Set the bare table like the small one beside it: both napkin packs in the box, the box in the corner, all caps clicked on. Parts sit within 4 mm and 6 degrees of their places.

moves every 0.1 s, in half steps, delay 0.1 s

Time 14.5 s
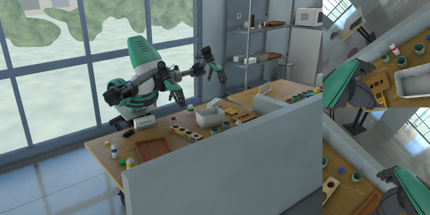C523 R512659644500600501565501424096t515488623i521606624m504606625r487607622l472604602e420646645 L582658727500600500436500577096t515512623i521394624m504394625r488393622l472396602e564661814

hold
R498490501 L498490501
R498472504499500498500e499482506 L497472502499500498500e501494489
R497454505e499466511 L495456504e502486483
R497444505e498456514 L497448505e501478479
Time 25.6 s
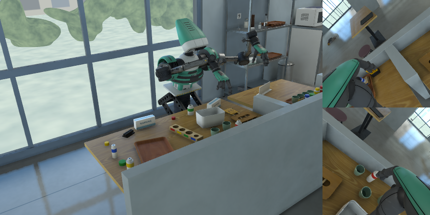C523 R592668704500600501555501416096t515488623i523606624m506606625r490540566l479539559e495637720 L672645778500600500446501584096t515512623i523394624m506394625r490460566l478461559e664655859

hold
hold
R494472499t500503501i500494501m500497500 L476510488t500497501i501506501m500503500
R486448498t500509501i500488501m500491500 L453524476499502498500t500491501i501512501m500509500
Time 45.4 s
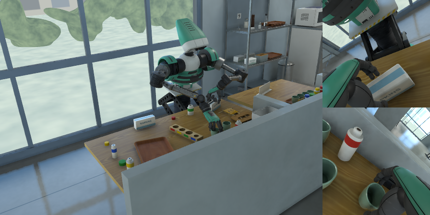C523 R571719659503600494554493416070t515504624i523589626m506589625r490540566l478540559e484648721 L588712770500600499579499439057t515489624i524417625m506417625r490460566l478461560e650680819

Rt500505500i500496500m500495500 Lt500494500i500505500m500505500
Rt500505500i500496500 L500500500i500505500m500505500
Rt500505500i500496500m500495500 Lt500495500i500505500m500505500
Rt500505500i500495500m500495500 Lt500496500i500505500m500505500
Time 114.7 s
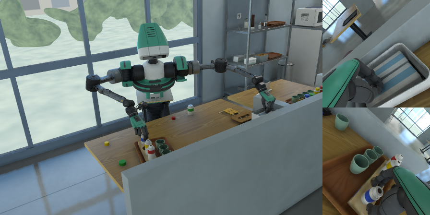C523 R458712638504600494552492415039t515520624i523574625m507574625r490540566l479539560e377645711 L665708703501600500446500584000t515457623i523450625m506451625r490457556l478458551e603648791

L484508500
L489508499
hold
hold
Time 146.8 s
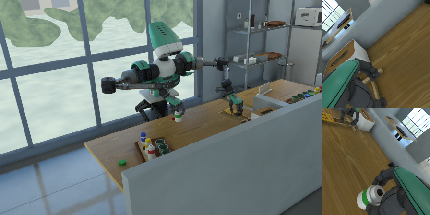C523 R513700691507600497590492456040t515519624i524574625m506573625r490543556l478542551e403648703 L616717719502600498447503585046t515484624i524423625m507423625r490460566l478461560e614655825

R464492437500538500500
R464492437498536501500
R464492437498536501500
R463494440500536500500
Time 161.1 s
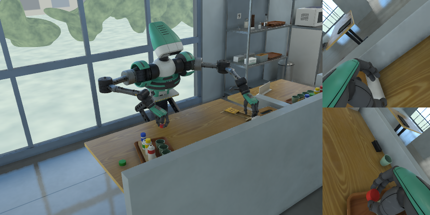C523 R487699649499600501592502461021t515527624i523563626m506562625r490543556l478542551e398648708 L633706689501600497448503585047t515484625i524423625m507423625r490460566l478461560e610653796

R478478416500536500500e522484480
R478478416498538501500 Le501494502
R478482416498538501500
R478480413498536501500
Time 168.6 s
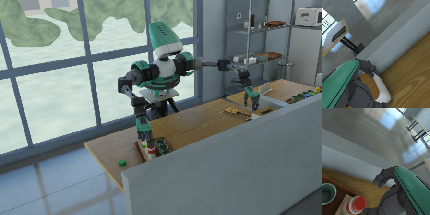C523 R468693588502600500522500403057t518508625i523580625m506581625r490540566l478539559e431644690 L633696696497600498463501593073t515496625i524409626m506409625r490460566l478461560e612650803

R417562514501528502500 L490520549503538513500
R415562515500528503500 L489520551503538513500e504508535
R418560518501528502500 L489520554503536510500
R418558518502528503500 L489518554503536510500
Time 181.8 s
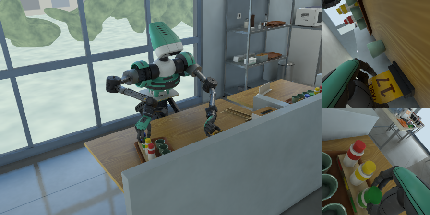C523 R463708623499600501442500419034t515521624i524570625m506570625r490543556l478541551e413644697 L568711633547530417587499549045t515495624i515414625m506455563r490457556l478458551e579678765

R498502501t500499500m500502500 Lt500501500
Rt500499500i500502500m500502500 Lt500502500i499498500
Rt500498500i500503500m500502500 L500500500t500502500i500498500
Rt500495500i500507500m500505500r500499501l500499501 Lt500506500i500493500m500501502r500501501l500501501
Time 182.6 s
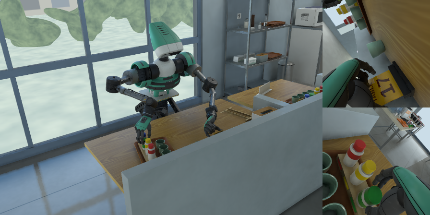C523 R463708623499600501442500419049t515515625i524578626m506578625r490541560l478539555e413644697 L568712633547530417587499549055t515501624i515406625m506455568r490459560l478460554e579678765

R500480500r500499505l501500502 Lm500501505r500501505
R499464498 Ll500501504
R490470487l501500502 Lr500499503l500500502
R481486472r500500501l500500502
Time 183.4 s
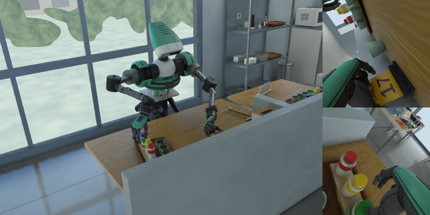C523 R458704616499600502442501419049t515515625i524578626m506579625r490540566l479539559e413643697 L568711633547530417587499549055t515501624i515405625m506456574r490460566l478460559e579678765

R498530501
R498538501
R496540501
R496538501t502501500
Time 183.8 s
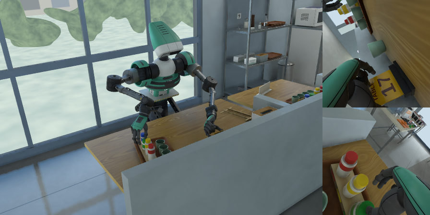C523 R459704616502600501442502419049t514515624i524578626m506579625r490540566l478539560e413643697 L568711634547530417587500549055t515501624i515405625m506456574r490460566l478460559e578677765

hold
hold
Rt502501501
hold
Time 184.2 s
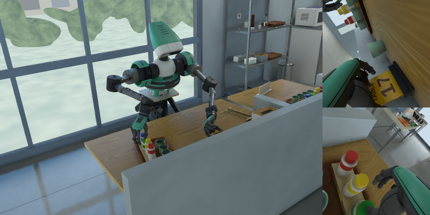C523 R459705616502600502442503419049t514515623i524578626m506579625r490540566l478539560e413643697 L568711633546530417587500549055t515501624i515405625m506456574r490460566l478460559e578678765

Rt502501502 L499502493
Rt503501502 L500504490
L500504490
hold
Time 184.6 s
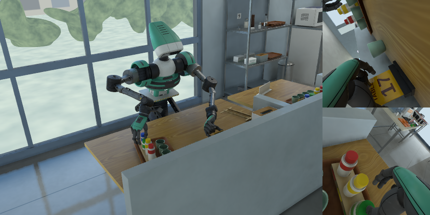C523 R459704616503600502442503419048t514516624i524578626m506579625r490540566l478539560e413643697 L568711633547530417587500549055t515501624i515405625m506456574r490460566l478460559e578677765

L499504493
Rt503500501
hold
R496534498 L498498494
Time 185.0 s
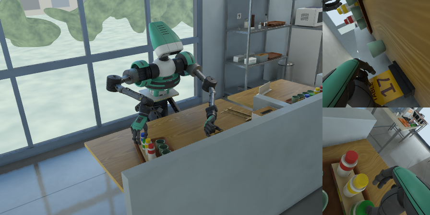C523 R459704616503600502442503419048t514515624i524578626m506579625r490540566l478539560e413643697 L568711633547530417587500549055t515501624i515405625m506456574r490460566l478460559e578677764

R497512500 L498476494
R497488500t503500501 L501450494
R499464498 L500422497
R500450503t500501500 L501406502
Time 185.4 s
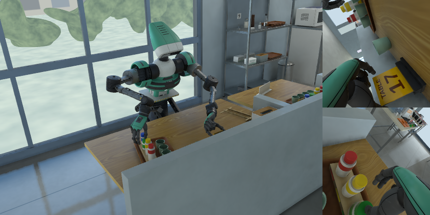C523 R458703615501600503442502419049t517515625i524578626m506579625r490540566l478539560e413643697 L568704632547530417587499549055t515501624i515405625m506456574r490460566l478460559e580675765

R499464506t498500499 L500414503
L498438501
L500470500
hold
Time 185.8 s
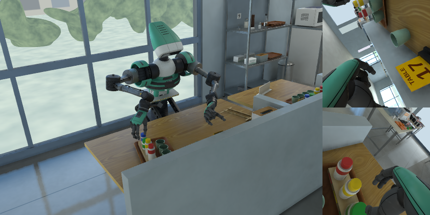C523 R458697616500600501442501419048t516515624i524578626m506579625r490540566l478539560e412642698 L568687632547530417587499549055t515501624i515405625m506456574r490460566l478460559e584667765

hold
hold
hold
hold
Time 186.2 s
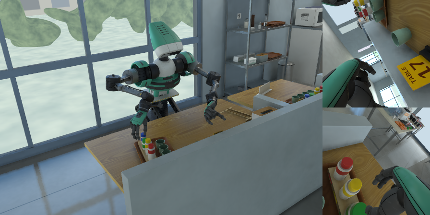C523 R458697616500600501442501419049t515515624i524578626m506579625r490540566l478539560e412642698 L568687632547530417587499549055t515501624i515405625m506456574r490460566l478460559e585666765

hold
L499500506
R500500500
hold
hold
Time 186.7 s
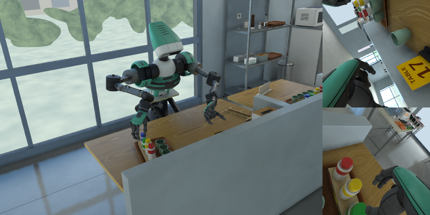C523 R458697616500600501442501419049t515515624i524578626m506579625r490540566l478539560e413642698 L568687633547530417587499549055t515501624i515405625m506456574r490460566l478460559e585667766

hold
B501499496
B504497485
B507494470
B511490455
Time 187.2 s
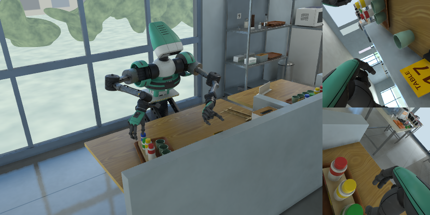C523 R452696616499600501439500421049t515515624i524578626m506579625r490540566l478539560e410642698 L562687629544530415589500546055t515501624i515405625m506456574r490460566l478460559e584667763

B514487443
B516486435
B516485431
B516485431
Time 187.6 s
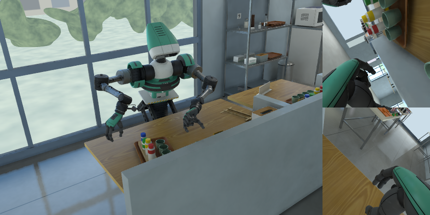C523 R417697616500600501426501433049t515515624i524578626m506579625r490540566l478539560e392642704 L527688610528530409596499529055t515501624i515405625m506456574r490460566l478460559e574667740

B515486435
B513488443
B511490455
B508494469
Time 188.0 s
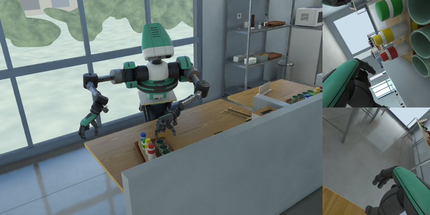C523 R380697623500600501415501448049t515515624i524578626m506579625r490540566l478539560e372642715 L488688597511530405599499511055t515501624i515405625m506456574r490460566l478460559e558667715

B504497485
hold
hold
hold
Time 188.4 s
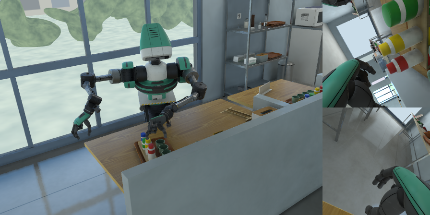C523 R373697626500600501413501451049t515515624i524578626m506579625r490540566l478539560e366642719 L480687595507530405600499507055t515501624i515405625m506456574r490460566l478460559e552667708

hold
R521502507498492501500t500501500i500499500m500499500 L505504506508500504500t500498500i500501500
R548500516494482502500t500507500i500493500m500493500 L512506516519500508500t500493500i500507500
R570498524492474503500t500512500i500488500m500488500 L520508525526500510500t500487500i500512500
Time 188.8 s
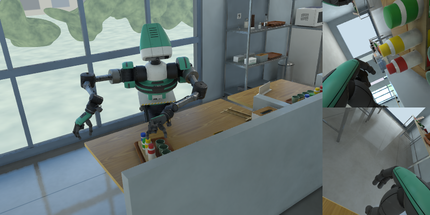C523 R376697627500600500415500447048t515515624i524578626m506578625r490540566l478539560e366642720 L480688596506535406600501507054t515500624i515406625m506456574r490460566l478460559e553666708

R582500527491468505500t500511500i500487500m500488500 L521508530531502514500t500488500i500512500
R588504528490466503500t500510500i500494500m500495500 L522512528535502513500t500488500i500512500
R588504528491466502500t500503500i500495500m500495500 L522512528535502513500t500489500i500512500
R588502528492466503500t500503500e497498505 L521514530537500514500t500490500i500512500
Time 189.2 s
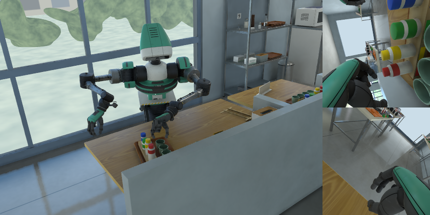C523 R394698632497600493430493429023t515529624i524565626m506566625r490540566l478539560e363644724 L485691602502556417599508508031t515485624i515422625m506456574r490460566l478460559e559661709

R589502529491466505500t500501499i500497499m500498499e497496505 L522514528535500516500t500491500i500513500
R589502529490464503500t500507498i499495498m500496498r500500498l500500498e502498499 L522514528534502514500t500491500i500506500
R588502528491464502500t499500500i500499500m500499500r499500500l501500500 L524514527534502514500t500491500i500506500
R586502529492466503500t500504499i500498500m500498500r500500499l500500499 L522516528535500513500t501498499i501505499r500500499
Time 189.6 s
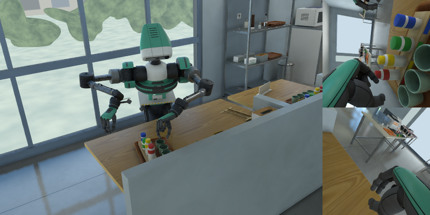C523 R413698638497599485451485414014t516533623i523560624m506562624r490540565l478539559e363643725 L489695609494575434598517510014t515474624i515434626m506456574r490460566l478460559e563662710

R586502529491466505500t501508498i499497499m500497499r500500497l500501498 L521512527535500513500t500499500i500503500r500499500
R588504528490466503500t500499501i500502501m500501501r500500501l500500501 L524514527534500514500t500499500i500502500r500499500
R588502528490466503500i500503501 L524516527534500514500t500494499i500505499m500500499r500500499l501500499e502502503
R586502529492466503500r500500502l500500502 L524516527535500513500t500498500i500500499m500500501r500501500l501501500
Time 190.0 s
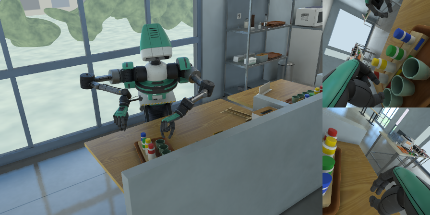C523 R432699644499597477475478406011t516535623i523560625m506561625r490540565l479539559e364644722 L494699616485589456596524515009t515471624i515438626m506456574r490459566l478460559e565664711

R586502529492466503500 L521516527534502514500i500499500
R586504529490466503500 L522520526534502514500m500500501r500500501l500500501
R587504526490464503500l501500500e527496469 L521518524533500513500
R585516528491466505500e529496465 L519512521529500511500i500499500
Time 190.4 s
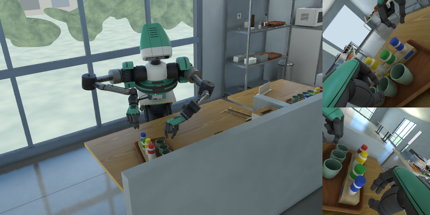C523 R452699650503596471501471404016t515531624i523562626m506563626r490540566l478540560e369644716 L498703623475595480593529521007t515469624i515438625m506456575r490460566l479461560e564666712

R581530526492468503500e536506462 L514508517522500508500
R564556521494474502500e531520465 L507504509
R547576514496480501500e528532471
R525574509497490500500e524534479
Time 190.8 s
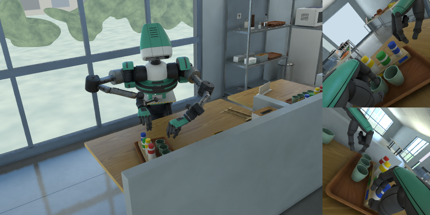C523 R468708655507594467523466409017t515531624i523562626m506563626r490540566l479539560e376645708 L501705626470595492592531525007t515469624i516437625m506456575r490460566l479461560e564667712

R508556504497496500500e514526489
R500528500
R498508501
hold
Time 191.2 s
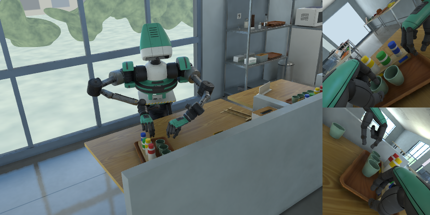C523 R470718656508594466526465410017t515531624i523562626m506563626r490540566l479539560e380650705 L501705626471595492592530525007t515469624i516437625m506456575r490460566l479461560e564666712

R500500500
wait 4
L500498500
hold
hold
hold
Lt500501500i500498501
Lt500510502i500487503m499502509
Lt500523502i502475502m498490531
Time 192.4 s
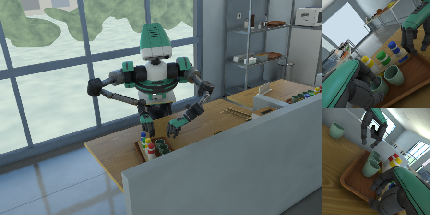C523 R470718656508594466526465410017t515531624i523562626m506563626r490540566l479539560e380650705 L501705626471595492592530525008t515469624i516437625m506456575r490460566l479461560e564666712

Lt500536500i506466500m497463547
Lt501530498i504475498m498441539
Li506482497m502454518
Lt500509498
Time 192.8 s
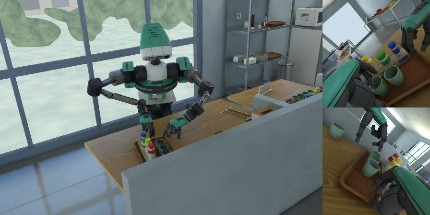C523 R470718656508594466526465410017t515531624i523562626m506563626r490540566l479539560e380650705 L501705626471595492592530525074t515503626i520403627m503424623r490460566l479461560e564666712

Lm502488499
Lt499503499i501498499
hold
L501504502t500494501i500506501m500508500
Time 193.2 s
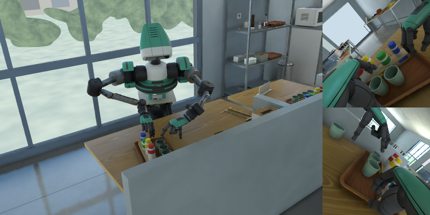C523 R470718656508594466526465410017t515531624i523562626m506563626r490540566l479539560e380650705 L501705626471595492592530525096t515511623i524395625m506395626r490460566l479461560e564666712

L502516503t500489501i500510500m500511500
L502524503t500488501m500511500
L501526502500502500500t500488500i500505498m500511500
L501520502t500488500i500507499m500512500
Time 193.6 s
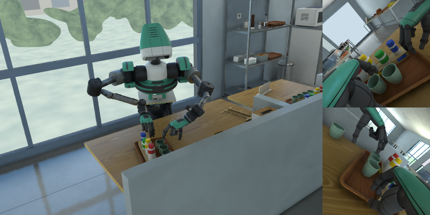C523 R470719656508594466526465410017t515531624i523562626m506563626r490540566l479539560e380650705 L501708626471595492592530525081t515502624i523407626m506405626r490460566l479461560e564668712

Lt500488500i500512500m500512500
Lt500498500i500502500m500501500
Lt500494500i500503500m500502499r500500498l500500498
Lt500497500i500504500m500505500r500500499l500500499
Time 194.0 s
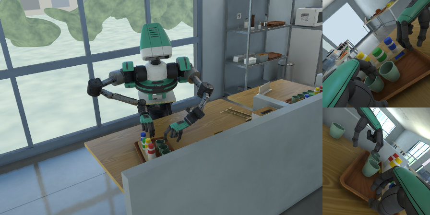C523 R470718656508594466526465410017t515531624i523562626m506563626r490540566l479539560e380650705 L501711626470595492592531525057t515489625i523416625m506417626r490460566l479461560e563669712

Lt500491500i500511500m500512500r499500500
Lt500489500i500512500m500512500r500500501l500500501
Lt500490500i500512500m500512500
Lt500490500i500512500m500511500
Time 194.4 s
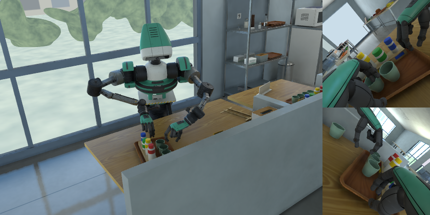C523 R470719656508594466526465410017t515531624i523562626m506563626r490540566l479539560e380650705 L501711626471595492592530524041t515482625i523424625m506426625r490460566l479461559e563669712

Lt500491500i500505500m500505500
Lt500496500i500505500m500504500
Lt500500499i500501500m500501500
Lt500496499i500504499m500504499r500500499l501500499
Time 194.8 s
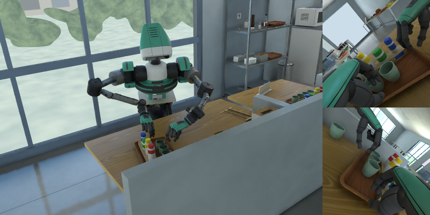C523 R470718656508594466526465410017t515531624i523562626m506563626r490540566l479539560e380650705 L501711626471595492592530524021t515471625i523434626m506436625r490460566l478461560e563669712

Lt500498500i500502500m500501500r499500500l501500500
Lt500498500m500501500
Lt500494498i500503499m500503499r500500498l500500498
Lt499500500i501500500m500499500r501500500l500500501
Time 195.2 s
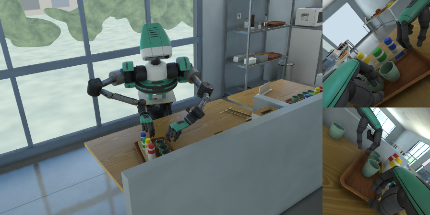C523 R470718656508594466526465410017t515531624i523562626m506563626r490540566l479539560e380650705 L501711626471595492592530524016t515469624i523438625m506438625r490460566l479461559e563669712

Li500499500r500500501l500500501
L498502501l500500501
L498518501
R500502500 L500536500t500501500
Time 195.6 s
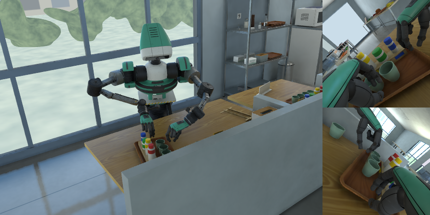C523 R470718656508594466526465410017t515531624i523562626m506563626r490540566l479539560e380650705 L501711626471595492592530524017t515469624i523437625m506437625r490460566l479461560e563669712

R500514500 L500546500
R500526500 L500548500
R500530500 L500540500
R500526500 L500532500
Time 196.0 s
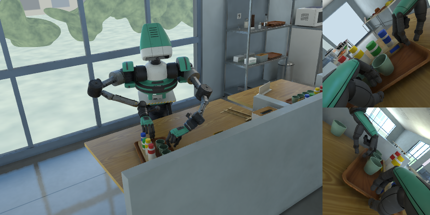C523 R470722656508594466526465410017t515531624i523562626m506563626r490540566l479539560e380652704 L501721626470595492592530524017t514470624i523437625m506437625r490460566l478461560e560673713

R500516500 L503518500
R500504500
L500502500
Rt500502500i500497500m500497500 Lt501499501i500502500m500503500
Rt500504500i500495500m500494500 Lt501497501i500504500m500505500
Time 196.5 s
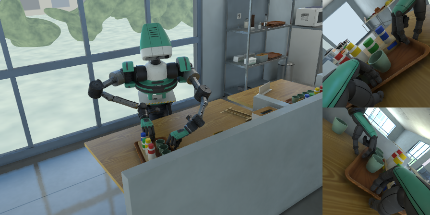C523 R470725656509593466526465410015t515532624i523562626m506563626r490540566l479539560e381654704 L501724626470595492592531524016t514468624i523437625m506437625r490460566l478461560e558675713

Ri500494500 Li500504500
Rt500503501i500494500m500494500 Lt500495500i500505500m500501500
Rt500503500i500499499m500500499 Lt500495500i500499500m500499500
Rt500503499i500497499m500497499 Lt500495500i500499500
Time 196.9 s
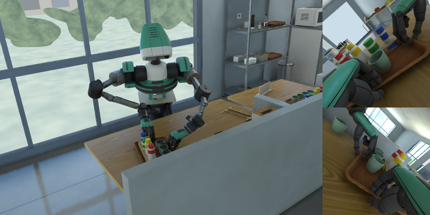C523 R470725655509593466526465410007t515536624i524557626m506558626r490540566l479539560e381654704 L501724626471595492592530524010t515465625i524441626m506440626r490460566l478461560e558675713

Rt501511495i499493497m500494496r500500498l500500498 Lt500495500
Rt502518492i498488496m500489495r500500497 Li500501500m500501500
Rt502520491i497488495m499489494r500500497l500500497 Lt501492497i499506498m500505498r500500499l501500499
R500500503502500499500t502520492r500500497 Lt502484493i499510497m500510496r500500497l501500497
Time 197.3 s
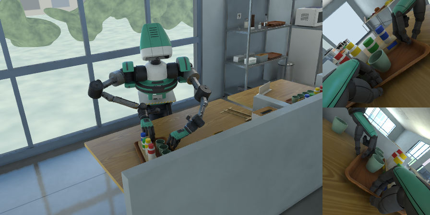C523 R470725655508593465526464410004t515538623i524556625m507556625r490540564l479540558e381654704 L501724626471595492592530525006t515461625i524439626m506439626r490460566l478461560e558675713

R498498504m499490495r500500497l501501498 L500500503500498500500t502479490i498513495m499512494
R490498516500492500500r500500497l501501498 L500500523500490500500m499511495r500500497l501500497e549504520
R481498530500484500500m500490496r500500497l500501498 L500498546502484499500t502479491r500500497l501500498
R474498538500478500500 L501498563502480499500i498511496l500500498
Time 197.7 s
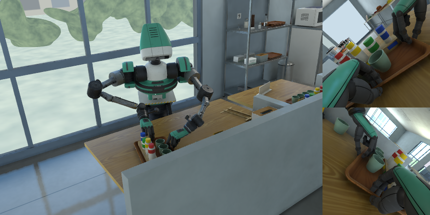C523 R469725657510593466529464411003t515538624i523556625m506556625r490540560l479540555e379654705 L501725629471595491591531529003t515459624i524441625m506441625r490460563l479461556e563675714

R472498539500476500500r500501497l500500498e453488547 L500498568499476498500r500500497l500500498
R471500538503476500500 L497500568499474498500
R473500537503476500500l500501498 L497500568500476500500r500499497l500499498
R474498535500476500500e454506564 L496500566500476500500
